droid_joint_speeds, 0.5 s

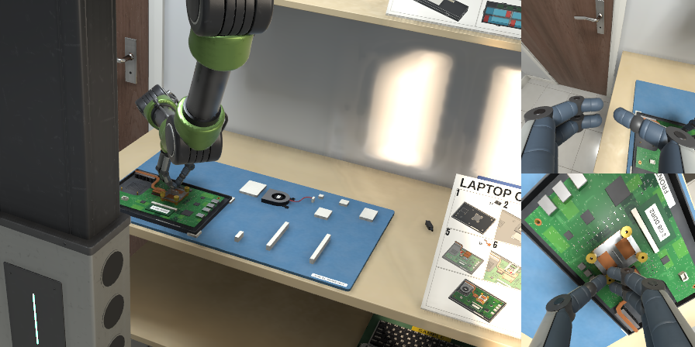R joints -44 22 63 -36 -77 -99, 499 109 897, -5 3 -100, -85 52 6, 1, tips 0 -11 146, 12 7 146, -12 8 146. L joints 42 -13 129 57 -96 58, 461 371 1118, 71 15 -68, 18 -98 -2, 12, tips 0 15 129, 12 -14 130, -12 -14 131. Torso joints 785. Base. Camera -997 -737 1854, 82 33 -47, 41 -91 7

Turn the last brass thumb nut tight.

[0.09, 0.44, -0.75, 0.57, -0.77, 1.84, 1.00, 0.000, 0.000, 0.000, 0.000, 0.000, 0.000, 0.000, 0.000, 0.000, 0.00, 0.00, 0.00, 0.00, 0.00, 0.00, 0.90, 0.000, 0.000, 0.000, 0.000, 0.000, 0.000, 0.000, 0.000, 0.000, 0.000, 0.000, 0.000, 0.000]
